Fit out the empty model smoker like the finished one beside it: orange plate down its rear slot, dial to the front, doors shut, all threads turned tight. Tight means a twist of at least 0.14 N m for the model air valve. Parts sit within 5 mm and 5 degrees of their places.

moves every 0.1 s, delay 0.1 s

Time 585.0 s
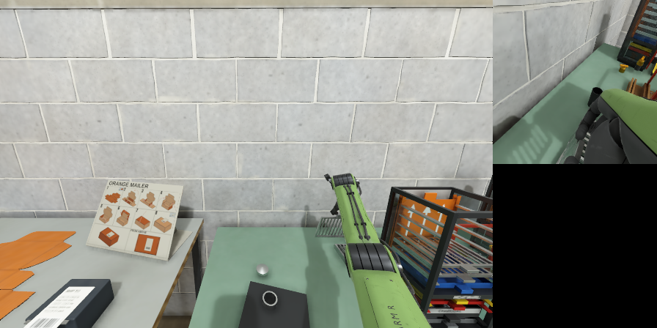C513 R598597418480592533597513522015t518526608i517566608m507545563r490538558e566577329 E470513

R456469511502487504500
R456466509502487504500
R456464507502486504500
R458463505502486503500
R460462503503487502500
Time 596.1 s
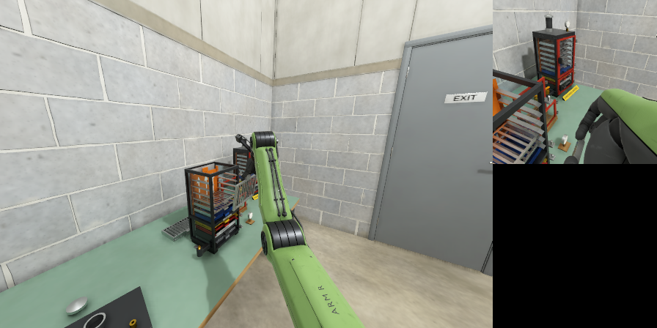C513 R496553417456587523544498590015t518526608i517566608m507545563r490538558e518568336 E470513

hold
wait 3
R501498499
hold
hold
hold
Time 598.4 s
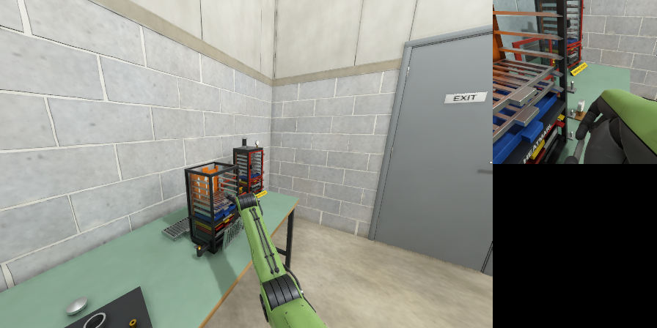C513 R484607425455585527546496589015t518526608i517566608m507545563r490538558e518603328 E470513

hold
R497507502499500500500
R493516505498499501500
R490521506497499501500
R492520505497499500500
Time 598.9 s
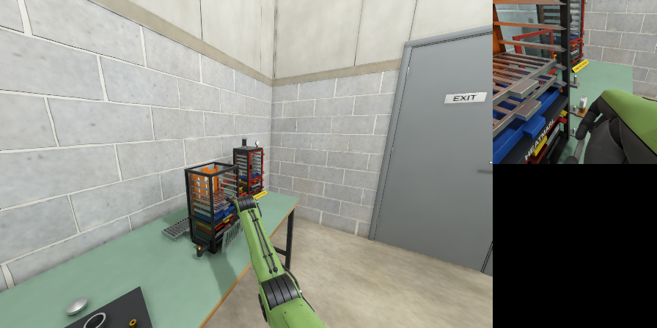C513 R482612426454585525546498589015t518526608i517566608m507545563r490538558e517603328 E470513

R501516500497499498500
R511512494497500496500
R519510489496500494500
R521512487496500493500
R522516487495500493500
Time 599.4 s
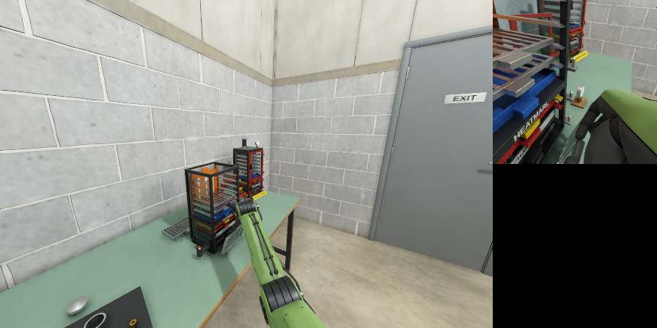C512 R486618424459589520545500589015t518526607i517566608m507545563r490538558e517604328 E470513

R523519487495500493500
R522522488496500493500
R520523489496500494500
R517523490497500495500
R515522491497500495500
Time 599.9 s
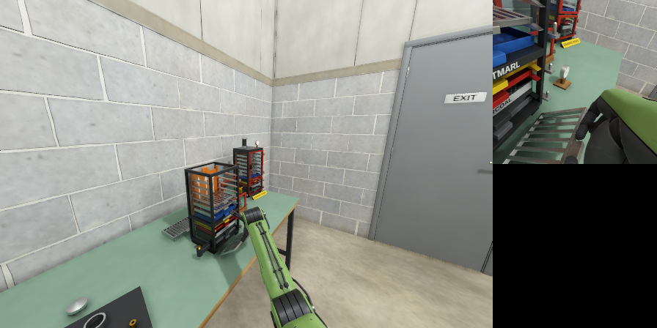C513 R497629418470594514545502589015t518526608i517566608m507545563r490538558e524611325 E470513

R513524492498500496500
R511523493498500497500
R508520495
R505515497499500499500
R503514498
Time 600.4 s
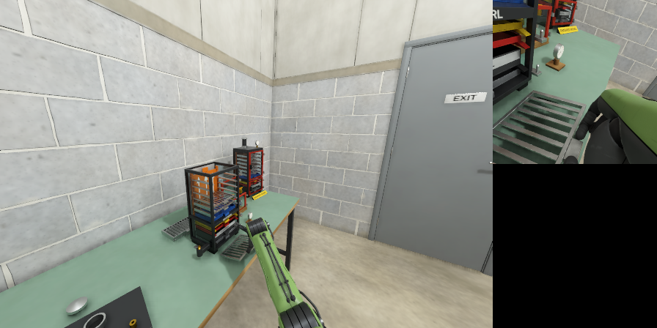C513 R502640414475596511545502589015t518526608i517566608m507545563r490538558e529617321 E470513

R503513499
R502513499
R502511498500500499500
R502507498
hold
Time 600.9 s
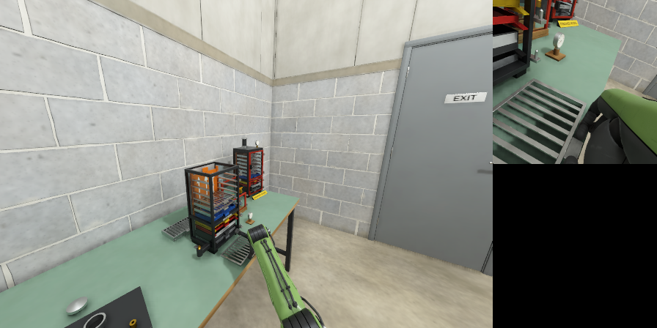C513 R504646413475596510545502589015t519526608i517566608m507545563r490538558e530620319 E470513

R500500500
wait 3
R500501500500500500500
hold
hold
R500501500t500509496i502491496
Rt499500500i500499500
Rt500498500i500501500
Rt499497500i499503500
Rt499496500i499505500
Rt499493500i499509500m500499503r500500502
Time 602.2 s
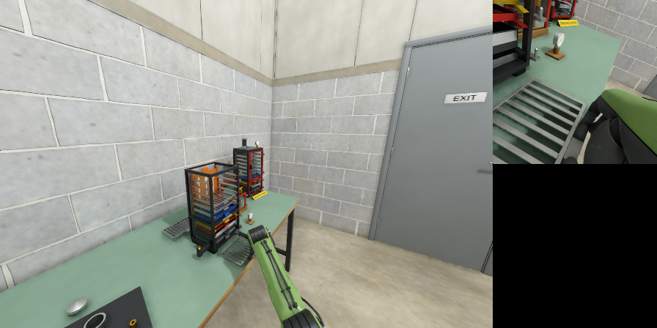C513 R504647414476596510545502589017t518524608i517567608m507545563r490538558e530620319 E470513

Rt498492500i499510499m500500506r500501504
Rt498495500m500500506r500502506
Rm500500506
Rm500499505r500501503
Rm500499504
